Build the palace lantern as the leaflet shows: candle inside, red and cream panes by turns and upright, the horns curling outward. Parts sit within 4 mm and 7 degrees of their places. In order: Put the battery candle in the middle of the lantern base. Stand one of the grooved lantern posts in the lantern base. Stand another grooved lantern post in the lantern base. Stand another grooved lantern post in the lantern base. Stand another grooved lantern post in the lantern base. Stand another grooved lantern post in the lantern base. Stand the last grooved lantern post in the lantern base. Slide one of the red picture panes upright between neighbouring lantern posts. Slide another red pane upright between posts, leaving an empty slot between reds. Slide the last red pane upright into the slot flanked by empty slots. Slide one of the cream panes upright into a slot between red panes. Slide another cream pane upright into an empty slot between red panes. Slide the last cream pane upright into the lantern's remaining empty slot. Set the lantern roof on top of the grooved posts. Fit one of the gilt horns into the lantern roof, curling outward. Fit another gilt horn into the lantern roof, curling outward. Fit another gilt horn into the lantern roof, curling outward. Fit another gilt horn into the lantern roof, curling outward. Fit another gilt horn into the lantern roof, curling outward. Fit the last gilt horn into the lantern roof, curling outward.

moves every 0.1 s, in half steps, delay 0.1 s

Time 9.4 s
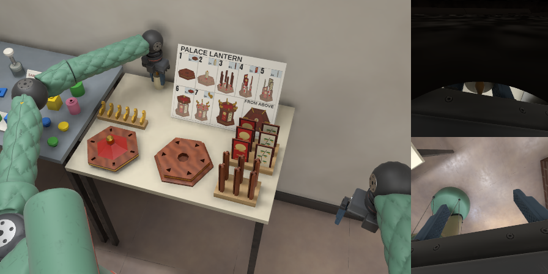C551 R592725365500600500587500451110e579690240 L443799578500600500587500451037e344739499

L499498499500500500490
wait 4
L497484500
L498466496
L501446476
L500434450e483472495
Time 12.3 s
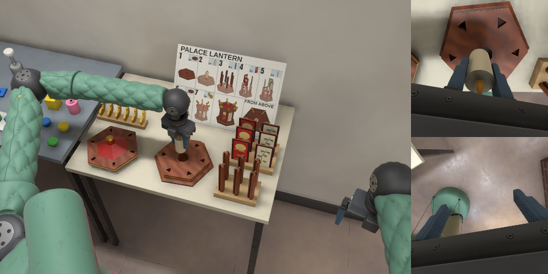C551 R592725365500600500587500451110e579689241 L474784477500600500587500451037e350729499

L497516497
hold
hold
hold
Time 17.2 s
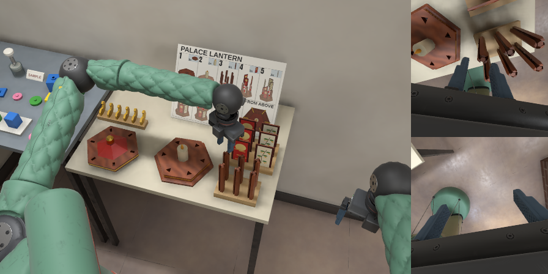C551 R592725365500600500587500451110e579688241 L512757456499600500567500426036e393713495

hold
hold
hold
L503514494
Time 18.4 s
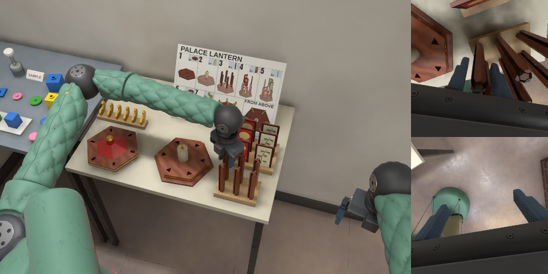C551 R592725365500600500587500451110e579689240 L513776454500600500568500427036e394722497

L497498500500500500464
hold
hold
hold
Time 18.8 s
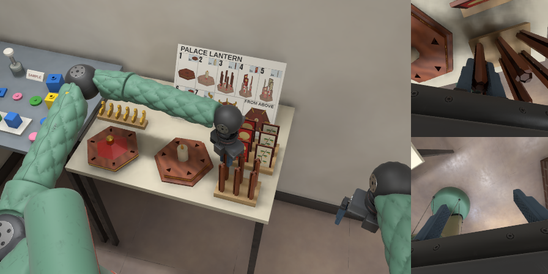C551 R592725365500600500587500451110e579688240 L513776454500600500568500427020e394722497

L499496499
hold
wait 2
L497482500
L497466500500502500500
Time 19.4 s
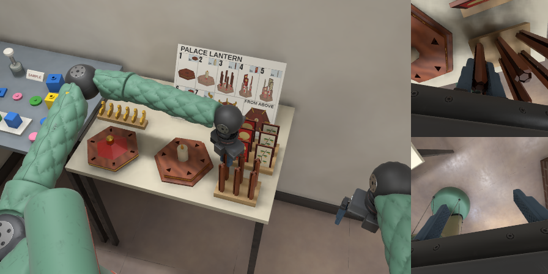C551 R592725365500600500587500451110e579689240 L513775454500600500568500427020e394722497

L493446499500508500500
L483434498500516500500
L456430500499526499500
L428438504500532500500e446482505
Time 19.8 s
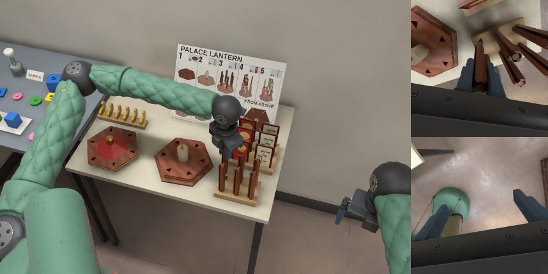C551 R592725365500600500587500451110e579689240 L509763454500600500559500419020e390717497

L407452506500534500500e421488509
L393466507500532500500e411498508
L390476515499532501500e403512508
L392478528499534501500e401514504
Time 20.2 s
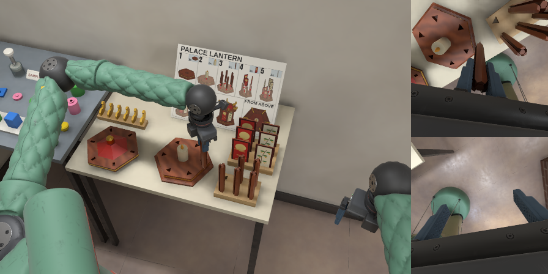C551 R592724365500600500587500451110e579689240 L486755457501600500535500406020e370716498

L398480542499534501500e400514499
L403480555500534500500
L413484564500534500500
L419490572500534503500
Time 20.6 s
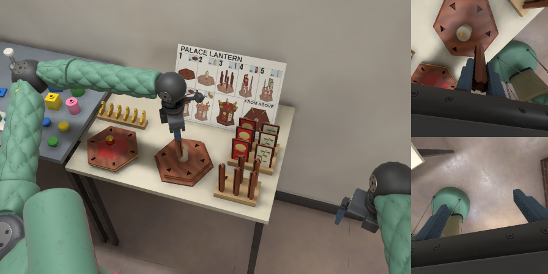C551 R592724365500600500587500451110e579689240 L466751470501600499510499400020e348719497

L430512566500536503500
L444536554501536501500
L463554537500534500500e460538496
L479562519500528500500e479536499
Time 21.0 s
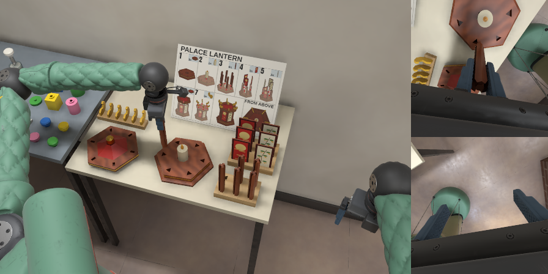C551 R592725365500600500587500451110e580689240 L456760480500600499484499401020e334726496

L490554505500516500500e493530502
L494538500e499522501
L499516499
hold
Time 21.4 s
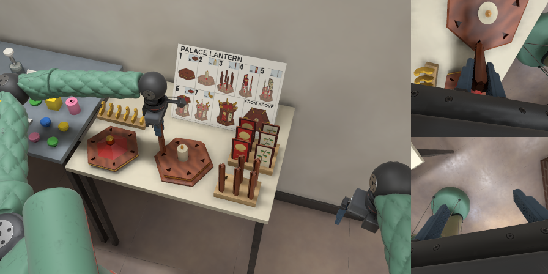C551 R592725365500600500587500451110e580689240 L456767480500600499480499402020e332731496

hold
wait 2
L496500499501500499500
L496504499
L496506499
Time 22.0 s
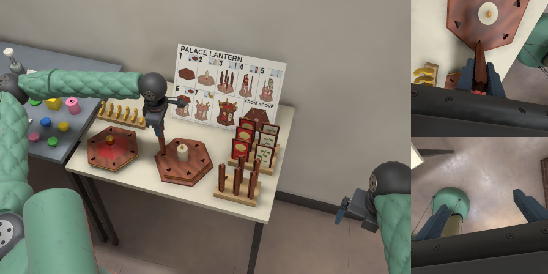C551 R592725365500600500587500451110e580689240 L456768480500600500480500402020e332731495

L497506500
L497508500
L499508499
L497508497
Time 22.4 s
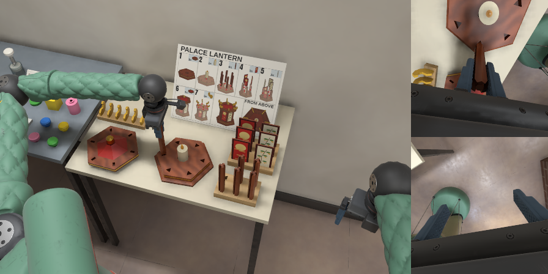C551 R592725365500600500587500451110e580689240 L456770480500600500480500402020e332732496

L496508499
L497510500
L497510500
L499508499
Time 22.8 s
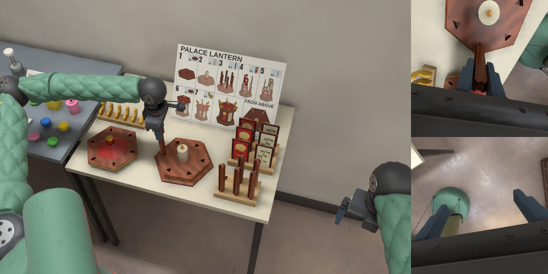C551 R592725365500600500587500451110e580689240 L456772480500600500480500402020e331733496

L499508499
L499508499
L496508499
L496504499
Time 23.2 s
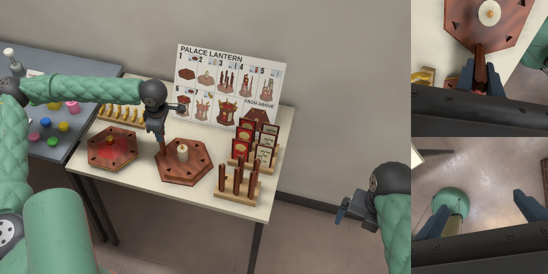C551 R592725365500600500587500451110e580689240 L456775480500600500480500402020e331734496

hold
hold
L497500500500500500516
hold
hold
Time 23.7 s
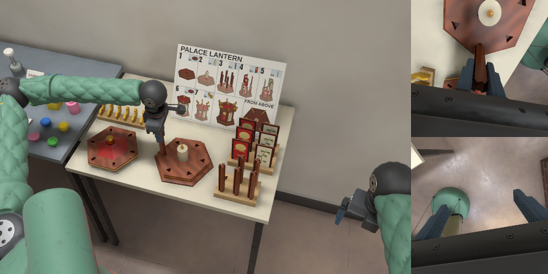C551 R592725365500600500587500451110e580689240 L456775480500600500480500402022e331735496

hold
L499490499
L499478499
L499456499
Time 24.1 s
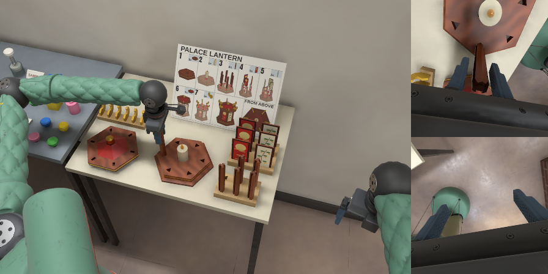C551 R592725365500600500587500451110e580689240 L456774480500600500480500402036e331734496

L499430499e510470501
L511418488500502500500e527456503
L534426472500506500500
L559444457500506500500
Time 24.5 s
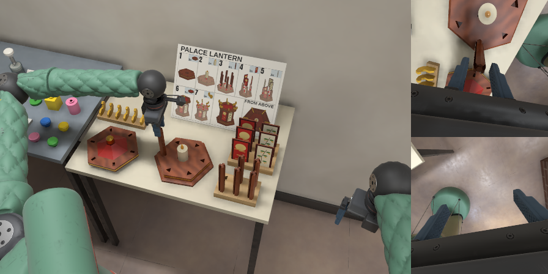C551 R592724365500600500587500451110e580689240 L458760479500600500479500402036e336726496

L576468445500504500500
L583486440500504500500
L584496439e605486510
L583500438501504499500e606488506
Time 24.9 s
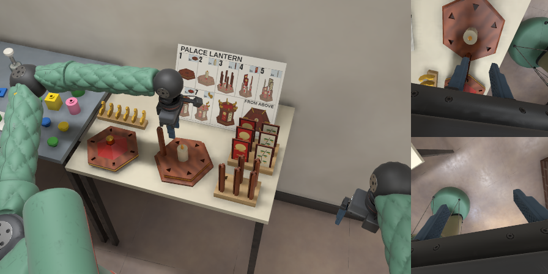C551 R592725365500600500587500451110e580689240 L474755467500600500475500403036e357722499

L584502436e610488502
L583504438500504500500
L581504439500504500500
L579504442499504499500
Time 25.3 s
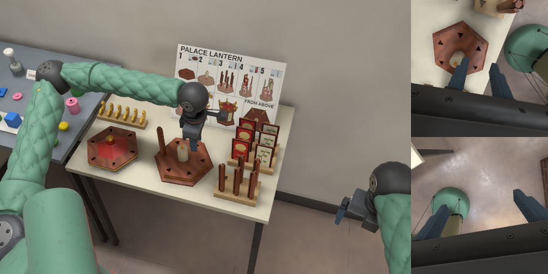C551 R592725365500600500587500451110e579689240 L493756454499600500473500404036e380719498

L573504445
L559502454500502497500e582498486
L540500469501502499500e558496488
L519498485e534502493
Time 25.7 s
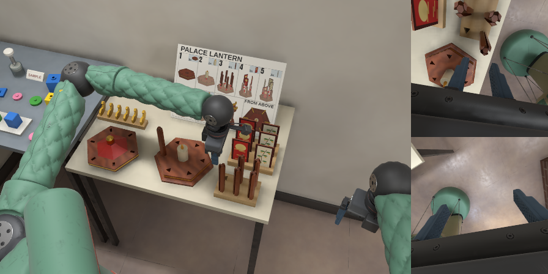C551 R592725365500600500587500451110e579688241 L508757443500600500471500404036e395718496

Le517502497
L499498499
hold
hold
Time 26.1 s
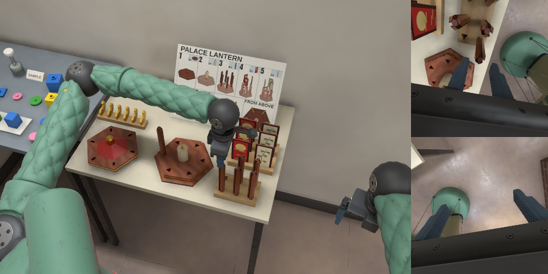C551 R592724365500600500587500451110e579688240 L509757442500600500471500404036e396718496

L496514499
L496536499499502499500
L496564499
L497580500
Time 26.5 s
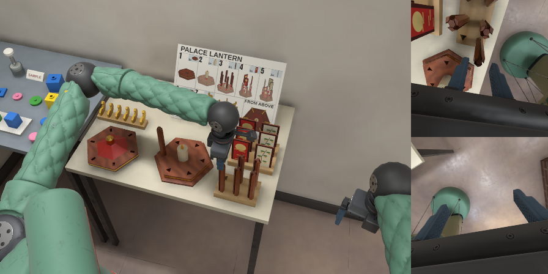C551 R592725365500600500587500451110e579688240 L509763442500600500470500405036e396723497

L499570499
L497544497
L497518497
hold
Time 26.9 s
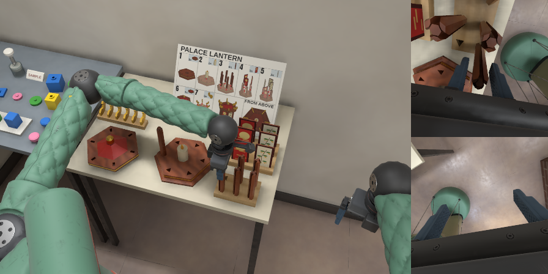C551 R592725365500600500587500451110e579689240 L509776442500600500470500405036e396729497

hold
L497496500500500500464
hold
hold
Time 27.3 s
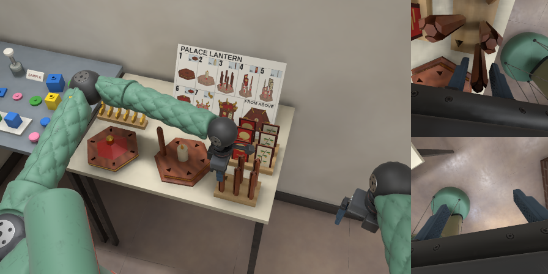C551 R592725365500600500587500451110e579688240 L509776442500600500470500405020e396729497

L499498499
hold
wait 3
L497486500
L497470500
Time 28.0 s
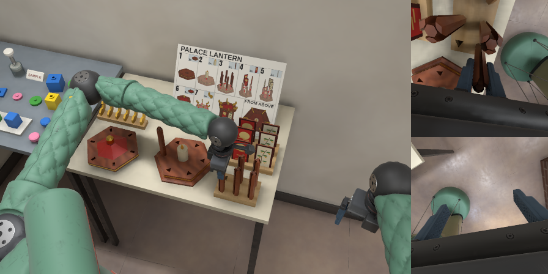C551 R592725365500600500587500451110e579688240 L509776442500600500470500405020e396729497

L496448504500498500500e504472496
L492432512e498464496
L483430539500496500500e482470499
L474440569500496500500e463482504
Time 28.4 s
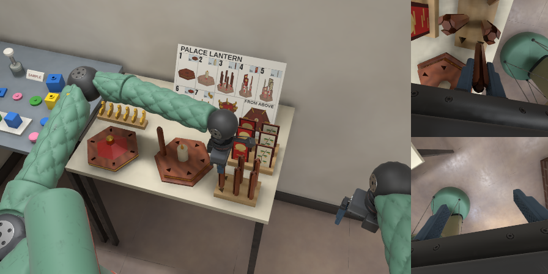C551 R592724365500600500587500451110e579688240 L508765444500600500471500404020e393722497

L469462589500496500500e452496507
L464476598e449502508
L458486595500496500500e444508508
L451486588e442508506
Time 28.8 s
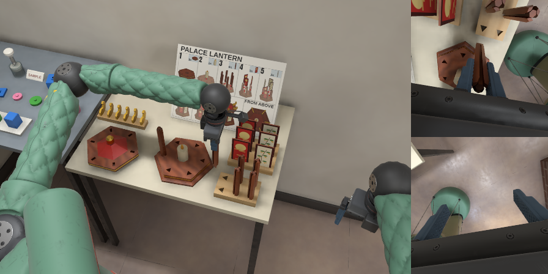C551 R592724365500600500587500451110e579688240 L502758463500600499473499404020e380721499

L439488583501496501500e435508505
L429488576501496501500e428510504
L419488567501496499500e422512501
L414492560e421508497
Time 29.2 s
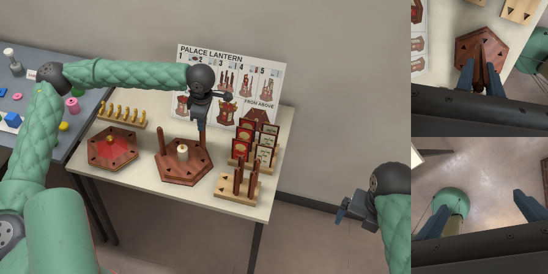C551 R592725365500600500587500451110e579689240 L489756481500600500476500403020e363722499

L411502554500496500500
L414516551
L436536536500496500500
L463550520501496501500
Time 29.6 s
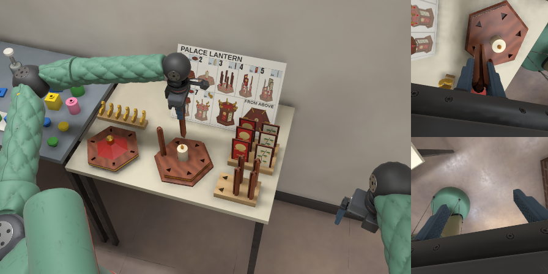C551 R592724365500600500587500451110e579689240 L471758493501600499479500402020e346727498

L485546508
L496534502
L499514499
hold
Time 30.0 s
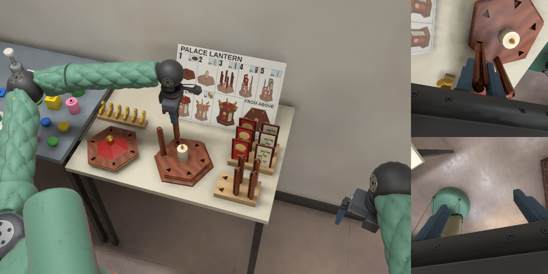C551 R592725365500600500587500451110e580689240 L468767494500600500480500402020e344731498

hold
hold
L497498500
L497500500
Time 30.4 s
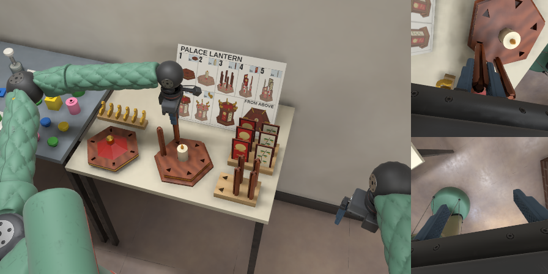C551 R592725365500600500587500451110e579689240 L468767494500600500480500402020e343731498

L497504500499502499500
L496504499e504504501
L496504499e504502501
L499506499e507500501
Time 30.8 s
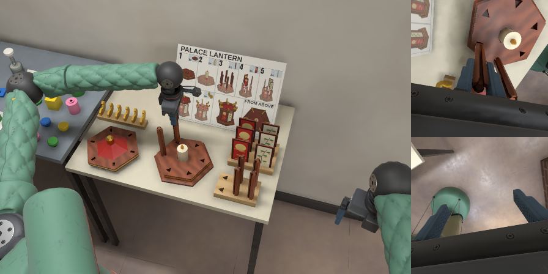C551 R592724365500600500587500451110e580689240 L468769494500600500479500402020e343731498

L499508499e509510503
L499508499e509512503
L497508500e504506501
L497510500
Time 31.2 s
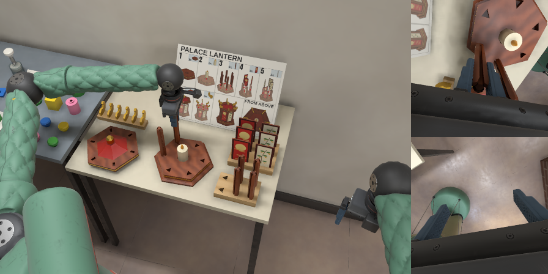C551 R592725365500600500587500451110e580689240 L468771494500600500479500402020e343732498

L497508500
L496508499
L496508499
L499508499
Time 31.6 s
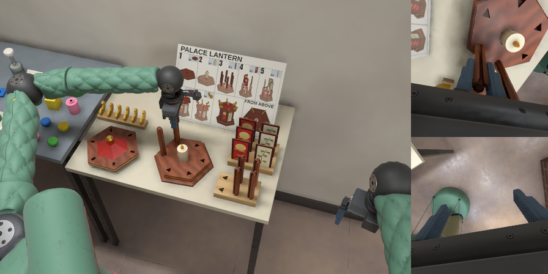C551 R592725365500600500587500451110e579689240 L468773494500600500479500402020e342733498

L499508499
L497504500
hold
L497500500
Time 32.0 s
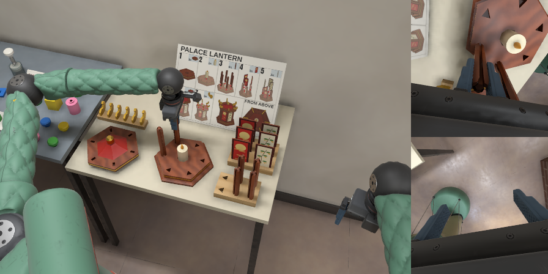C551 R592725365500600500587500451110e579689240 L468775494501600499479499402020e342733498

hold
L497500500500500500516
hold
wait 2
L499494499
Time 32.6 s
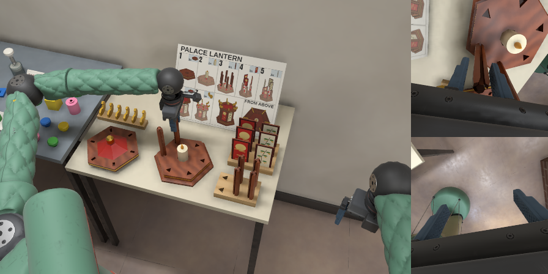C551 R592725365500600500587500451110e579689240 L468775494500600499479499402036e342734498

L499482499
L499466499
L497440497
L503420494500502500500
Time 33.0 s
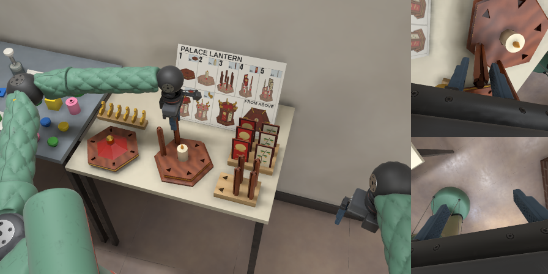C551 R592725365500600500587500451110e579689240 L468770494500600499479499402036e343731498

L530426473e548462504
L562452451500504500500e580470508
L583476438e598480509
L587492433500504500500e602492508
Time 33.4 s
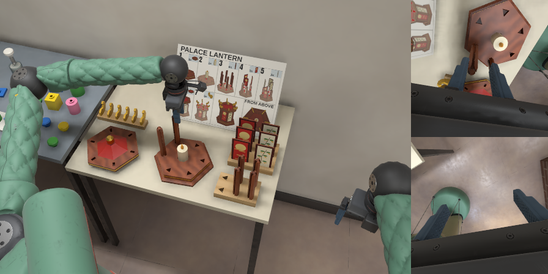C551 R592724365500600500587500451110e580689240 L477758487500600499477499403036e356724499

L585498432500504500500e603492503
L581498433500504500500
L582496432500504500500
L587496430500504500500
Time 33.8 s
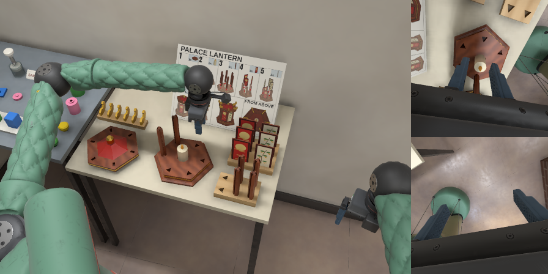C551 R592725365500600500587500451110e579689240 L496757473500600499475499403036e377722499

L585498435501504499500e608494486
L587498433500504497500e607492482
L580496435e598494479
L569496444500502500500e588498478
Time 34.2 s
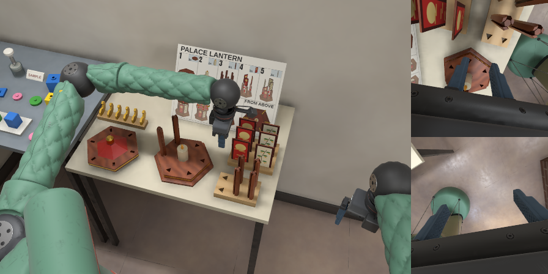C551 R592725365500600500587500451110e579688240 L517757457500600500472499404036e398719496

L552496456500504500500e573498480
L530496473
L512496490
hold
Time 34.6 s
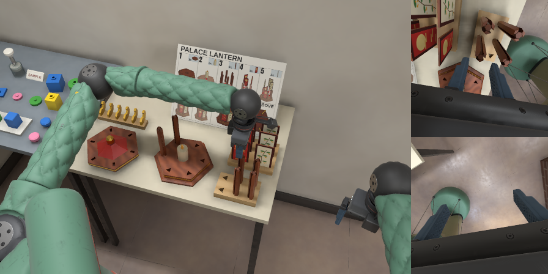C551 R592725365500600500587500451110e579688240 L525757451499600500470499405036e408718493

hold
hold
L497516497501500499500
L497536497
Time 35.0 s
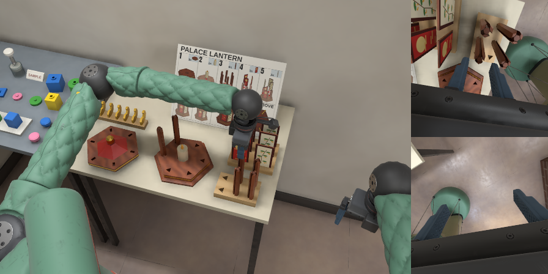C551 R592725365500600500587500451110e579688240 L526757451500600500470500405036e408719493

L496564499
L497578500
L497572500
L499544499e503528503
